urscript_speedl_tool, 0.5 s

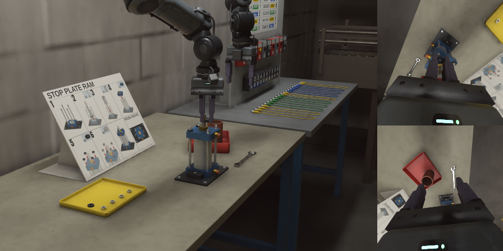R 187 309 1748, 0 100 0, 90 0 -44, 76. L 57 366 1428, 0 100 0, -100 0 4, 16. Base. Camera 564, 0 26 96, 100 -1 0

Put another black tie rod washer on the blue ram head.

speedl(in_tool([0.000, 0.000, 0.000, 0.00, 0.00, 0.00]), a=5) # right
rq_move(50) # right
speedl(in_tool([-0.003, -0.006, 0.035, -0.01, 0.00, -0.01]), a=5) # left
rq_move(222) # left
set_base([0.000, 0.000, 0.000])
